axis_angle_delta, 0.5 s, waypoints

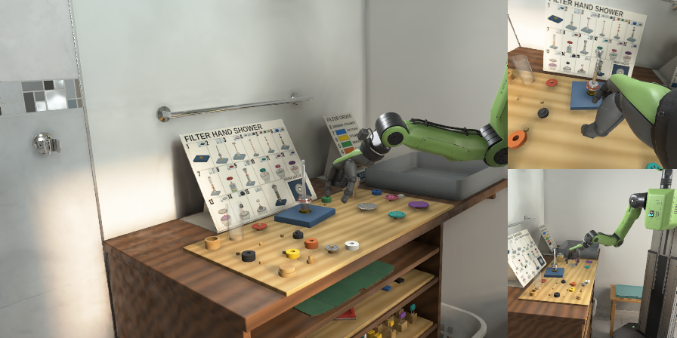R 487 -333 98, 34 19 -92, 50 -86 0, 33, tips 15 14 124, 15 82 125, 6 43 74, -10 40 66. Base. Camera 646 826 427, 5 -98 -21, -100 -4 -6

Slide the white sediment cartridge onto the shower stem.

position: -1.4 15.1 -3.5; rotation: -0.03 0.03 1.00 26.8; gripper: 2.7; thumb: 0.0 0.2 0.1; index: 0.0 -0.4 0.0; middle: 0.0 0.0 0.0; ring: 0.0 0.0 0.0
base: 0.0 0.0 0.0
